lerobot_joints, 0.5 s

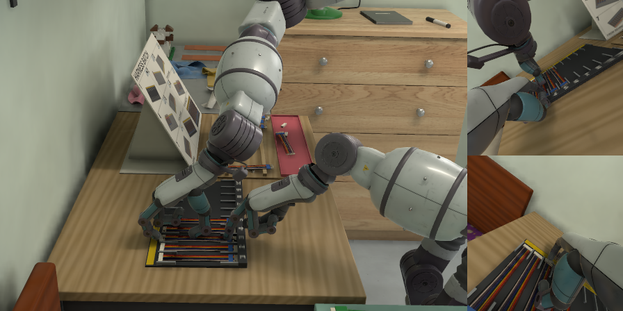R joints 84 7 -112 79 31 -59 94, 694 177 8, 1 1 -100, 99 12 2, 33, tips 24 26 134, 23 103 138, 9 54 92. L joints 6 31 -22 121 2 -66 38, 512 197 14, 8 -1 -100, -100 -2 -8, 0, tips 44 -96 117, 40 -134 150, 7 -50 81. Torso joints 543. Base. Camera 594 1237 697, -1 -91 -42, -100 0 3
{"right_j1.pos": 84.0, "right_j2.pos": 7.1, "right_j3.pos": -111.8, "right_j4.pos": 79.4, "right_j5.pos": 31.5, "right_j6.pos": -59.1, "right_j7.pos": 94.3, "right_grip.pos": 27, "right_thumb_x.pos": 24.0, "right_thumb_y.pos": 25.6, "right_thumb_z.pos": 133.8, "right_index_x.pos": 23.1, "right_index_y.pos": 103.0, "right_index_z.pos": 137.8, "right_middle_x.pos": 9.0, "right_middle_y.pos": 54.2, "right_middle_z.pos": 91.7, "left_j1.pos": 5.5, "left_j2.pos": 31.5, "left_j3.pos": -22.3, "left_j4.pos": 121.4, "left_j5.pos": 2.0, "left_j6.pos": -66.1, "left_j7.pos": 38.3, "left_grip.pos": 0, "left_thumb_x.pos": 43.9, "left_thumb_y.pos": -95.8, "left_thumb_z.pos": 117.0, "left_index_x.pos": 39.9, "left_index_y.pos": -133.9, "left_index_z.pos": 150.3, "left_middle_x.pos": 7.2, "left_middle_y.pos": -49.7, "left_middle_z.pos": 80.5, "t1.pos": 543.1, "forward.pos": 0.0, "left.pos": 0.0, "turn_left.pos": 0.0}

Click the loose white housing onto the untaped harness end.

{"right_j1.pos": 84.1, "right_j2.pos": 6.5, "right_j3.pos": -111.2, "right_j4.pos": 77.3, "right_j5.pos": 35.3, "right_j6.pos": -58.5, "right_j7.pos": 91.4, "right_grip.pos": 10, "right_thumb_x.pos": 24.2, "right_thumb_y.pos": 28.5, "right_thumb_z.pos": 133.7, "right_index_x.pos": 24.2, "right_index_y.pos": 88.5, "right_index_z.pos": 136.7, "right_middle_x.pos": 9.0, "right_middle_y.pos": 54.3, "right_middle_z.pos": 84.9, "left_j1.pos": 7.9, "left_j2.pos": 31.1, "left_j3.pos": -23.3, "left_j4.pos": 119.5, "left_j5.pos": 4.7, "left_j6.pos": -70.8, "left_j7.pos": 36.9, "left_grip.pos": 0, "left_thumb_x.pos": 43.8, "left_thumb_y.pos": -96.0, "left_thumb_z.pos": 116.8, "left_index_x.pos": 36.8, "left_index_y.pos": -114.5, "left_index_z.pos": 155.3, "left_middle_x.pos": 7.3, "left_middle_y.pos": -49.8, "left_middle_z.pos": 80.4, "t1.pos": 541.0, "forward.pos": 0.0, "left.pos": 0.0, "turn_left.pos": 0.0}
